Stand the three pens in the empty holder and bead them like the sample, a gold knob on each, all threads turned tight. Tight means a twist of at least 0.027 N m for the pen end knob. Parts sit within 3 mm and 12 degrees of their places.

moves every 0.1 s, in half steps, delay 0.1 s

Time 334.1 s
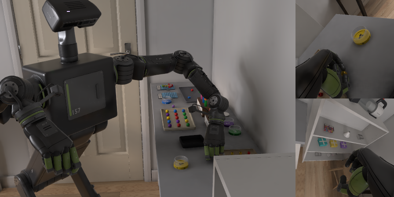C519 R446604418501600500582499442013t517527606i518567607m507544574r490540566l479539560e354582422 L554664530500600500532500595003t517466606i518441608m507456569r490459562l479460556e536587615

L500496500
L500486500
L498474500
L498456500
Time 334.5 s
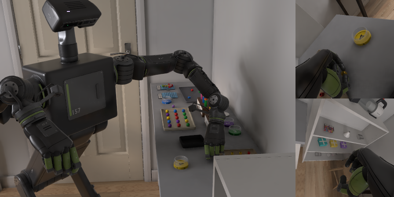C519 R446604418501600500582499442013t517527606i518567607m507544574r490540566l479539560e354582422 L554662530500600500532500595003t517466606i518441608m507456569r490459561l479460555e535587615

L500440502500498500500
L500438506500490500500
L501442513500480500500
L505452522500464500500
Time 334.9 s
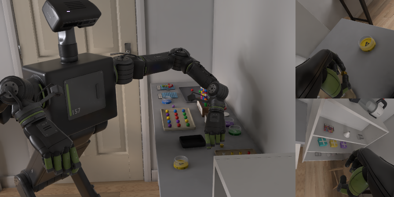C519 R446604417501600500582499442013t517527606i518567607m507544574r490540566l479539560e354582422 L555650531500600500526500597003t517466606i518441608m507456569r490459561l479460555e533584619

L507462531502450500500
L508464535500442500500
Re500498500 L508466535500440500500e454496542
L508466535500440500500e458500537
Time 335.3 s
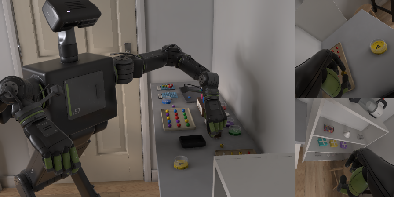C519 R446604418501600500582499442013t517527606i518567607m507544574r490540566l479539560e354582422 L557641538501600500487500599003t517466606i518441608m507456569r490459561l479460555e525582628

L508466535502440500500e461498531
L508464535502440500500e466498526
L508464535500438500500e472498520
L508466535500438500500e477500517
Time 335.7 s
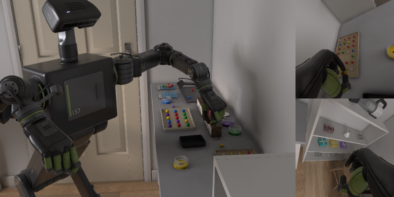C519 R446604418501600500582499442013t517527606i518567607m507544574r490540566l479539560e354581423 L559634546501600501444500583003t517466606i518441608m507456569r490459561l479460555e516581635

L508468533502440500500e487502509
L510468534502440500500e495502503
L509464535502438500500e502502499
L509466535502438500500e510502494
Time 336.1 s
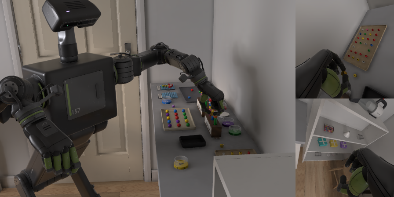C519 R446604418501600500582499442013t517527606i518567607m507544574r490540566l479539560e354581423 L561627554501600502413500549003t517466606i518441608m507456569r490459561l479460555e512582638

L508468533500440500500
L510466534500440500500
L510466534502440500500
L510466534502440500500
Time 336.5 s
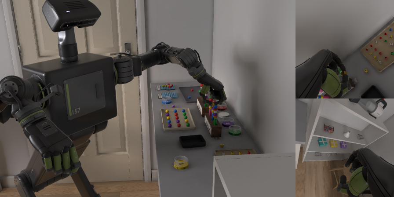C519 R446604418501600500582499442013t517527606i518567607m507544574r490540566l479539560e354581423 L563619562501600501400501504003t517466606i518441608m507456569r490459561l479460555e514582636

L508468533501440502500
L507478529501452502500
L507488522502464500500
L507498522502466500500
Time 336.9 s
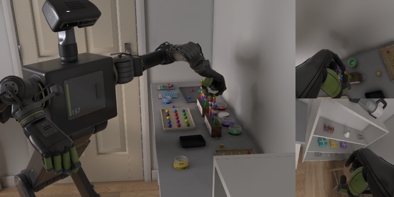C519 R446604418501600500582499442013t517527606i518567607m507544574r490540566l479539560e354581423 L565613569500600502407500464003t517466606i518441608m507456569r490459561l479460555e520581632

L506506524502464500500
L505508522502468500500
L504508517501476502500
L504508516501476502500
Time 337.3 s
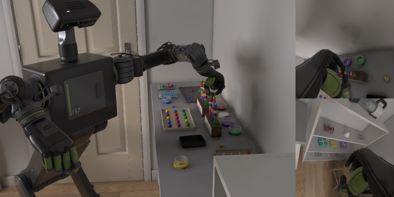C519 R446604418501600500582499442013t517527606i518567607m507544574r490540566l479539560e354581423 L566614574499600502418501442003t517466606i518441608m507456569r490459561l479460555e522581630

Re500502500 L504506516502476500500e503488497
L504506517500476498500
L504508517500474498500
L504508517502474500500e503490495
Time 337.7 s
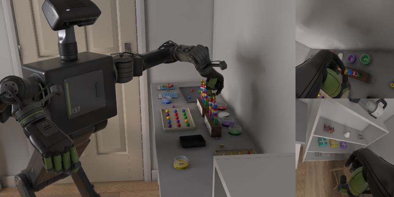C519 R446604418501600500582499442013t517527606i518567607m507544574r490540566l479539560e354581423 L567616578499600502431501428003t517466606i518441608m507456569r490459561l479460555e523579630

L505508520502472500500
L505510522500470500500e500470494
L505510522500470500500e499464496
L505510522502468500500e504472493
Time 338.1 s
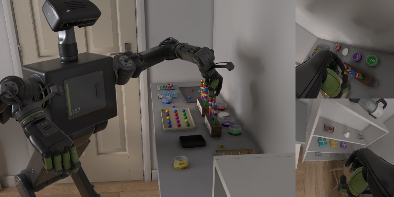C519 R446604418501600500582499442013t517527606i518567607m507544574r490540566l479539560e354582422 L569619583498600502448501415003t517466606i518441608m507456569r490459561l479460555e523575629

L504506516500476500500e503486495
Le500496498
hold
hold
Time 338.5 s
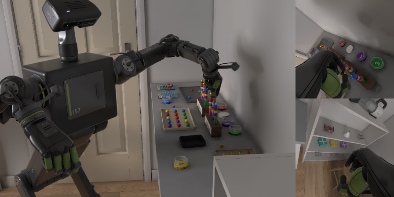C519 R446604418501600500582499442013t517527606i518567607m507544574r490540566l479539560e354582422 L569620585497600502460500408003t517466606i518441608m507456569r490459561l479460555e524571628

L500510498
L501520496
L501522496
L501516496
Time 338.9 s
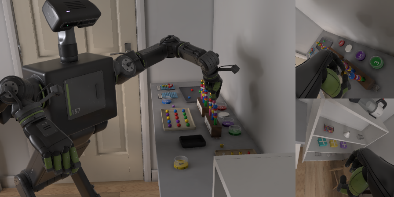C519 R446604418501600500582499442013t517527606i518567607m507544574r490540566l479539560e354582422 L570623585497600502460500408003t517466606i518441608m507456569r490459561l479460555e524571627

L500510498
L500508502
L497508503
L497506505
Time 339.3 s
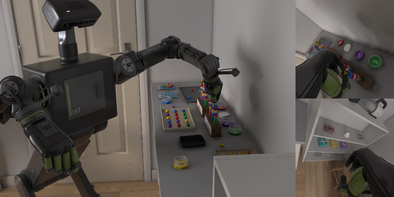C519 R446604418501600500582499442013t517527606i518567607m507544574r490540566l479539560e354582422 L570626585497600502460500408003t517466606i518441608m507456569r490459561l479460555e525572627

L497506503
L498504500500504500500
L500502498500524500500
L500502498500548500500
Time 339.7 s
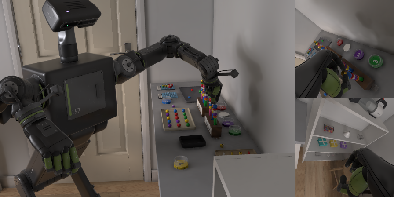C519 R446604418501600500582499442013t517527606i518567607m507544574r490540566l479539560e354582422 L570627585498600502456500410003t518466606i518441607m507456569r490459561l479460555e524571628

L500500500500568500500
L500500500500580500500
L498498500500588500500
L499498498498588500500
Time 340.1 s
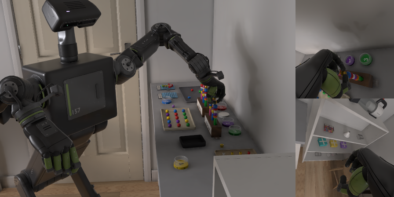C519 R446604418501600500582499442013t517527606i518567607m507544574r490540566l479539560e354582422 L570628585499600503416501445003t518466606i518441607m507456569r490459561l479460555e514557632

L500498498498588500500
L500498500500586500500
L500498500498576500500
L500498498498566500500e474462489
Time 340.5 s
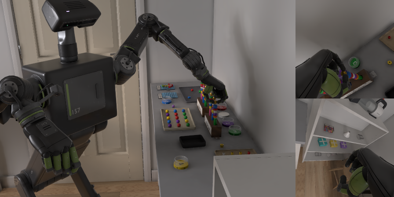C519 R446604418501600500582499442013t517527606i518567607m507544574r490540566l479539560e354582422 L570628584500600504400500507003t518466606i518441608m507456569r490459561l479460555e499547635

L502498499500560500500
L504498501500550498500
L504496501499542498500e489522518
L501498502499542498500e485564542
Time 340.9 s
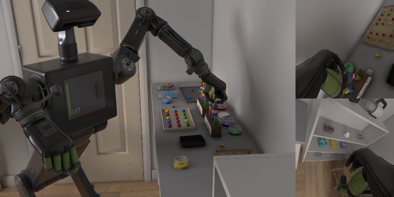C519 R446604418501600500582499442013t517527606i518567607m507544574r490540566l479539560e354582422 L570628584502600503412500547003t518466606i518441608m507456569r490459561l479460555e496540632

L502500500500546500500
L500500500502556500500
L499500498502566500500
L499500498500566500500
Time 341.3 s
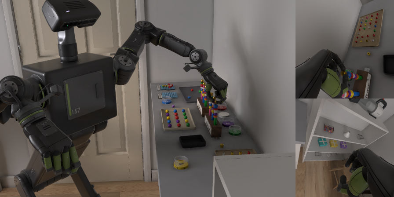C519 R446604418501600500582499442013t517527606i518567607m507544574r490540566l479539560e354582422 L570628584503600502437500577003t518466606i518441608m507456569r490459561l479460555e494555641

L499500498500562500500
L499500498500546500500
L500500498500522500500t501500500i500501500
Lt500502500i500498500
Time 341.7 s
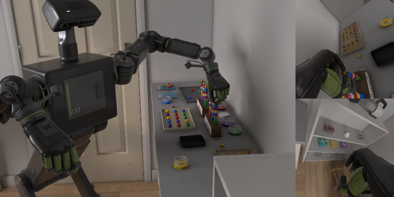C519 R446604418501600500582499442013t517527606i518567607m507544574r490540566l479539560e354582422 L570628584503600500471501596003t518466606i518441607m507456569r490459561l479460555e499567643

Lt500505501i500496500
Lt500504500
Li499497500m500500502r500500502l500500501
Lm500500504l500501502
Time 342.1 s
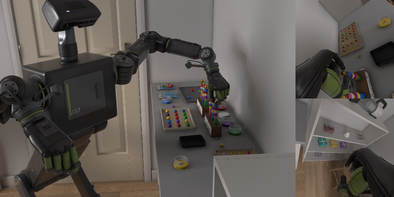C519 R446604418501600500582499442013t517527606i518567607m507544574r490540566l479539560e354582422 L570628584503600500472501596009t518471606i518438608m507456569r490459561l479460555e499568642

Lt499499500m500500504r500501503l500501503
Li500499500m500500503r500500502
Lr500500502l500500502
Lm500500501r500500502
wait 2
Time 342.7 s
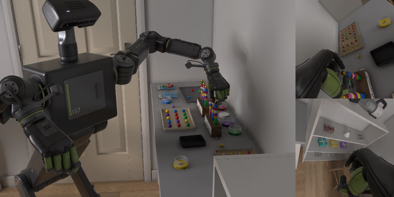C519 R446604418501600500582499442013t517527606i518567607m507544574r490540566l479539560e354582422 L570628584503600500472501596009t517470606i518436608m507457574r490460566l478461559e499568642

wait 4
L499486498
L499472498
L500456498
L500448498
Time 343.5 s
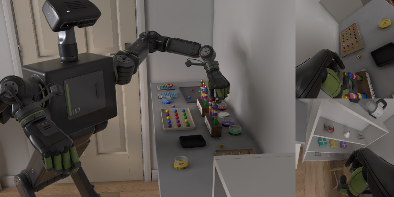C519 R446604418501600500582499442013t517527606i518567607m507544574r490540566l479539560e354582422 L570625584503600500472501596009t517470606i518436608m507457574r490460566l478461559e499567643

L499456498
L499470498
L500484498
hold
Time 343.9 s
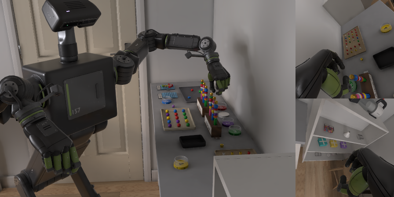C519 R446604418501600500582499442013t517527606i518567607m507544574r490540566l479539560e354582422 L570616584503600500472501596009t517470606i518436608m507457574r490460566l478461559e498566643

L500498498
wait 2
Lt501503504i500497505m499500504
Lt501514514i498484515m499495523
Lt502528518i500468517m498472544
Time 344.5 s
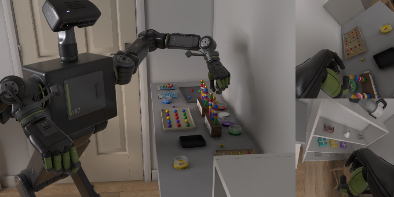C519 R446604418501600500582499442013t517527606i518567607m507544574r490540566l479539560e354582422 L570615584503600500472501596010t517471607i518435609m506457575r490460566l478461559e498566643

Lt499532513i503465509m499448544
Lt499527503i506478501m500445526
Lt497514498i506491498m503467506
Lt497507498m502484500
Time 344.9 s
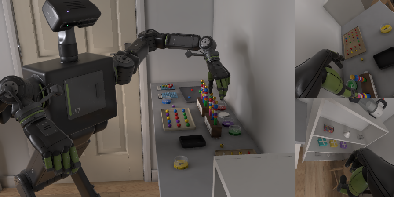C519 R446604418501600500582499442013t517527606i518567607m507544574r490540566l479539560e354582422 L570616584503600500472501596087t518505625i520396625m505410626r490460566l478461559e498566642

hold
Li501497499
Lt500501500
hold
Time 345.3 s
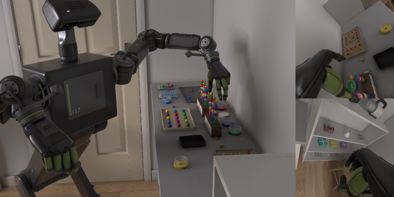C519 R446604418501600500582499442013t517527606i518567607m507544574r490540566l479539560e354582422 L570616584503600500472501596096t515512623i523398625m506394626r490460566l478461559e498566642

hold
L499494504500484500500t500498501i500502501m500502500
L499490510500468500500t500488502i500512501m500512500
L498488514500454500500t500489501i500511500
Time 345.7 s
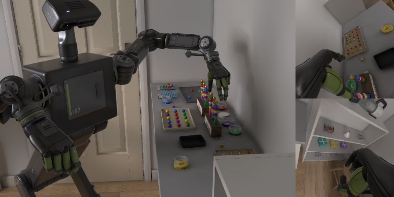C519 R446604418501600500582499442013t517527606i518567607m507544574r490540566l479539560e354582422 L570615584503600500467501594096t515512623i523397625m506394626r490460566l478461559e497565643

L500486516500444500500t500487500i500509499m500511499
L499486518500440500500t500490500i500509500m500511500
L499486518500440500500t500488500i500512500m500512500
L500486516500440500500t500487500i500512500m500512500
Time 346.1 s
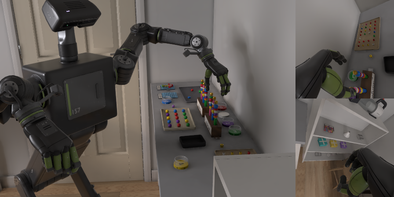C519 R446604418501600500582499442013t517527606i518567607m507544574r490540566l479539560e354582422 L570613588503600501433501574072t515496624i523411625m506410625r490460566l478461559e489556643

L500484515498440500500t500489500i500511500m500512500
L498486516498440501500t500490500i500512500m500512500e483424463
L498488516498440501500t500491500i500512500m500512500e490456475
L500490516500440502500t500491500i500506500m500505500e497490495
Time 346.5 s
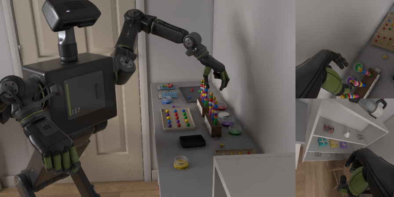C519 R446604418501600500582499442013t517527606i518567607m507544574r490540566l479539560e354582422 L570610592501600502407501536042t515483625i523426626m506425625r490460566l478461559e483540636

L501494519500442502500t500492500i500505500m500505500e506518510
L501498519498442500500t500498499i500503499m500503499e512518509
L501502519498442500500t500494499i500506499m500506499r500500498l501500499e517498496
L501504519500442500500t500498500i500502500m500501500r499500500l501500500e527484484
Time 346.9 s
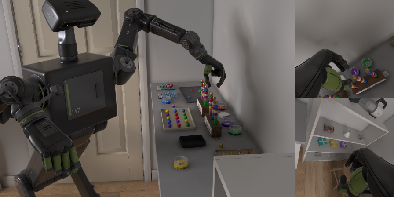C519 R446604418501600500582499442013t517527606i518567607m507544574r490540566l479539560e354582422 L570609597500600502400500492025t515473624i523435625m506433625r490460566l478461559e484541636

L500508516500440500500t500493499i500503500m500502500r500500499l500500499
L500510516500438500500t500502500i500498500m500499500r500500501l500500501
L499510518500440500500t500501500
L501510521498440500500
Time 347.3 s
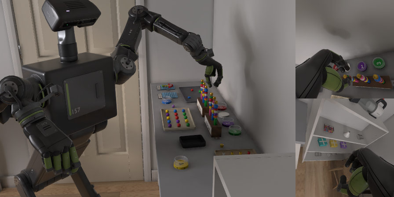C519 R446604418501600500582499442013t517527606i518567607m507544574r490540566l479539560e354582422 L570610601500600501414501449017t515469624i523438625m506436625r490460565l479461559e491537633

L501510519498440500500m500500501
L499510518500440500500
L499510520500438500500
L501510521500438500500
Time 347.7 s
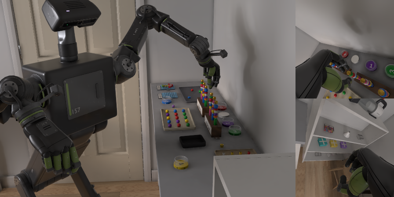C519 R446604418501600500582499442013t517527606i518567607m507544574r490540566l479539560e354582422 L570613606500600501446501416021t515471624i523436625m506435626r490460566l479461560e500537629

L501510519500442500500
L500506515498452500500
L499504510498464500500
L499502506500482500500
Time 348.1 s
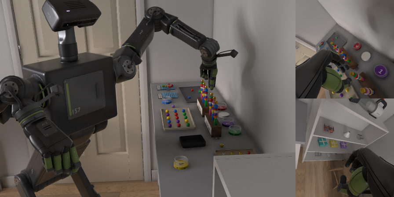C519 R446604418501600500582499442013t517527606i518567607m507544574r490540566l479539560e354582422 L570615610500600500486500401021t515471624i523436625m506435626r490460566l479461560e508539626

hold
hold
L502508500500500500500
L503518503
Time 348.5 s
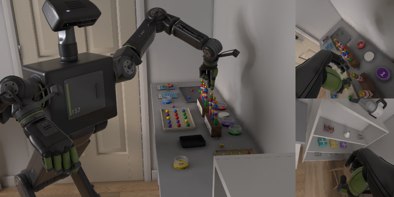C519 R446604418501600500582499442013t517527606i518567607m507544574r490540566l479539560e354582422 L570615611500600500494500400021t515471624i523436625m506435626r490460566l479461560e509540626

L503526503
L501528502t500496500i500504500m500506499
L500522502
L500516500m500505500
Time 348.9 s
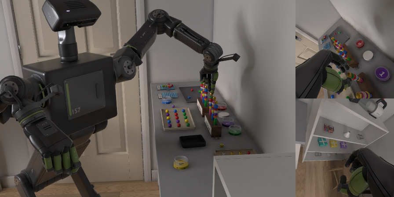C519 R446604418501600500582499442013t517527606i518567607m507544574r490540566l479539560e354582422 L571621611500600500495500400019t515470624i523437625m506437626r490460566l479461560e511542626

L499508498t500497500i500504500m500504500
L498502500t500497500i500504500m500504500
L500498500i500504500m500505500
L500498500500504500500t500502500i500504500m499500500
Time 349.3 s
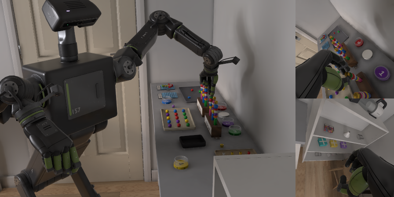C519 R446604418501600500582499442013t517527606i518567607m507544574r490540566l479539560e354582422 L570623611500600500495500400010t515466624i523442625m506443625r490460566l479461560e512543626

L498498500500528500500i500505500m500499500
L498498500500554500500t500499500i500501500m500502499
L498498500500576500500t500491498i499501499m500505498r500500499l500500499
L498498500500590500500t501485496i499503498m500507497r500500497l500500497e430470515
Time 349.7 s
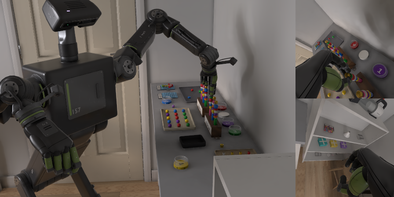C519 R446604418501600500582499442013t517527606i518567607m507544574r490540566l479539560e354582422 L571623611500600500473500404010t515469624i524445626m506443625r490460566l479461560e508541627

L496498499500598500500t501482494i499507497m499508496l501500497
L496496499500598500500m499509496r500500497
L498496500500590498500r500500497l501499498
L498498500500582498500l500500498
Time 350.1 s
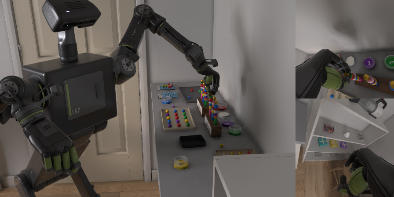C519 R446604418501600500582499442013t517527606i518567607m507544574r490540566l479539560e354582422 L570624611499600500417499445005t516465624i524446625m506444625r490460563l479461557e492537631

L499498498500574500500t500485495r500500497l500500498e473478491
L502496499500560500500r500500497l500500498
L504496501500550498500e480522522
L502498500500548498500t499488496i498505498m500508496r500499497l500499498e468570554
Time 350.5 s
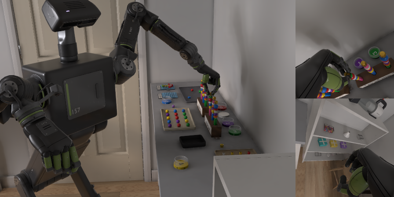C519 R446604418501600500582499442013t517527606i518567607m507544574r490540566l479539560e354582422 L570624611499600500400499497005t516464624i524446625m506444625r490460560l479460554e485533631

L500500502500552500500t499490497i499504499m500507497l500499498
L498500501502560500500
L499500498502564500500r499499499l500499499
L501500496500572500500
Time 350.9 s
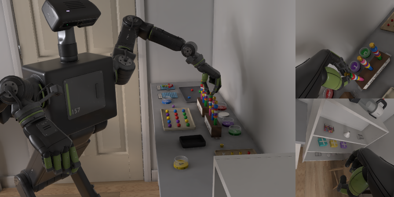C519 R446604418501600500582499442013t517527606i518567607m507544574r490540566l479539560e354582422 L570623612500600500407500536005t516465624i524446625m506444625r491459557l478459552e479551643

L500502498502586500500
L500502498502596500500t499489496r500498499
L500500498502600500500t499487496i498505498m500508497
L500500498502598500500t499485495m500509496
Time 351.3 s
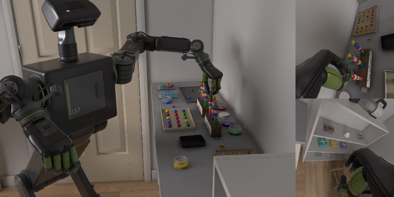C519 R446604418501600500582499442013t517527606i518567607m507544574r490540566l479539560e354582422 L569624611500600500446500584005t516465624i524446625m506444625r490458556l478458551e486571647

L499500498502598500500i498506497
L499500498502592500500t499484494
L499500498502578500500e566498469
L499500498502556500500
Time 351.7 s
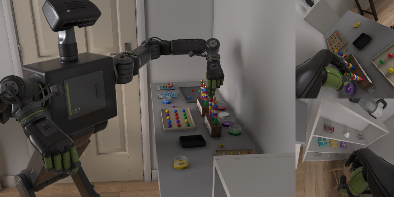C519 R446604418501600500582499442013t517527606i518567607m507544574r490540566l479539560e354582422 L570623611500600499516501599005t516465624i523446625m506444626r490457556l478458551e504576642

L498500500502528500500
hold
Lt498490497i500503499m500507496
hold
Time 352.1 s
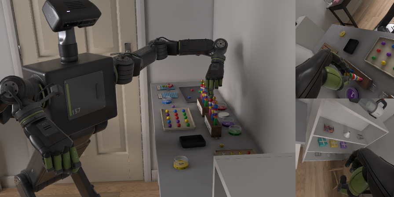C519 R446604418501600500582499442013t517527606i518567607m507544574r490540566l479539560e354582422 L569623611500600499541500591005t516465624i523446624m506444626r490457556l478458551e510576639

hold
hold
Lt499495499i499501500m500504499
Lt501500500i499500500m499500500
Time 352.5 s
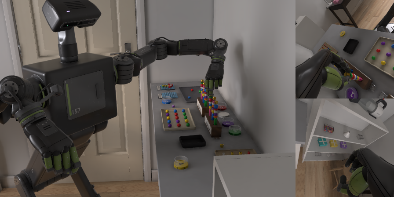C519 R446604418501600500582499442013t517527606i518567607m507544574r490540566l479539560e354582422 L569624611500600500541500591007t515466624i524446625m507444626r490457556l478458551e510576639

Lt500502500i500498500m500498500
Lt500504500i501496500m500496500
Lt500505500i501492500m500492500r500501502l500501501
Li500492501r500504504l500500503
L499496498t500501500m500496500r500501505l500501503
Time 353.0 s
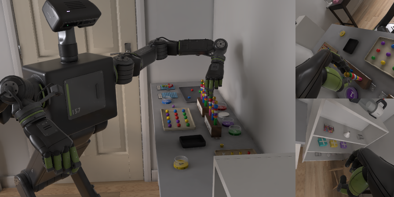C519 R446604418501600500582499442013t517527606i518567607m507544574r490540566l479539560e354582422 L569624611500600500541500591017t515471624i524440625m506438625r490458557l478459552e510576639

Lr500501503l501502506
Lm500501500r500499504
Ll500500503
L500498498500486500500r500499503l500500502
